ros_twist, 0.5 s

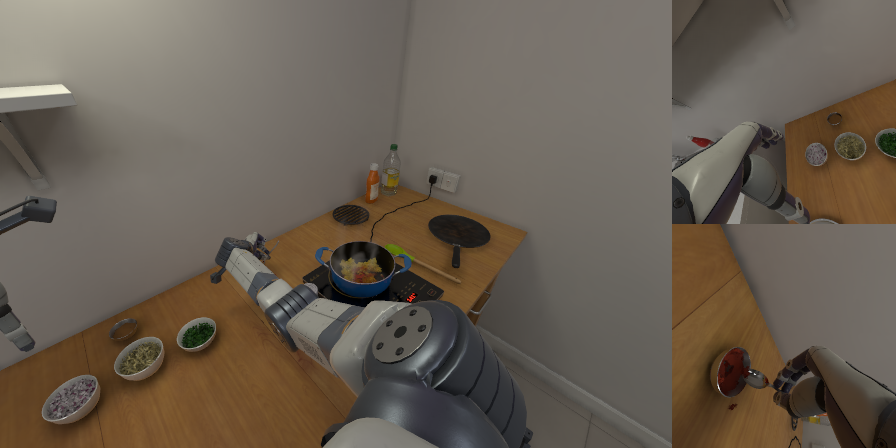R 650 -629 880, -28 -62 -73, 86 -50 9, 2, tips 15 39 125, 24 55 125, 6 55 126, -11 43 57, -22 41 52. L 619 -83 1167, 0 0 -100, -100 0 0, 96, tips 15 12 123, 21 -106 124, 4 -106 125, -13 -107 122, -28 -104 102. Base. Head -63 33. Camera 91 -79 1498, 38 -75 -55, -89 -46 0

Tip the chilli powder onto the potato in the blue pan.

right_twist: {linear: {x: 0.014, y: 0.005, z: -0.033}, angular: {x: 0.21, y: -0.14, z: 0.00}}
right_gripper: {position: 0.000}
right_thumb: {thumb_x: 0.000, thumb_y: 0.000, thumb_z: 0.000}
right_index: {index_x: 0.000, index_y: 0.000, index_z: 0.000}
right_middle: {middle_x: 0.000, middle_y: 0.000, middle_z: 0.000}
right_ring: {ring_x: 0.000, ring_y: 0.000, ring_z: 0.000}
right_little: {little_x: 0.000, little_y: 0.000, little_z: 0.000}
left_twist: {linear: {x: 0.000, y: 0.000, z: 0.000}, angular: {x: 0.00, y: 0.00, z: 0.00}}
left_gripper: {position: 0.096}
left_thumb: {thumb_x: 0.000, thumb_y: 0.000, thumb_z: 0.000}
left_index: {index_x: 0.000, index_y: 0.000, index_z: 0.000}
left_middle: {middle_x: 0.000, middle_y: 0.000, middle_z: 0.000}
left_ring: {ring_x: 0.000, ring_y: 0.000, ring_z: 0.000}
left_little: {little_x: 0.000, little_y: 0.000, little_z: 0.000}
cmd_vel: {linear: {x: 0.000, y: 0.000}, angular: {z: 0.000}}
head: {pan: 0.00, tilt: 0.00}
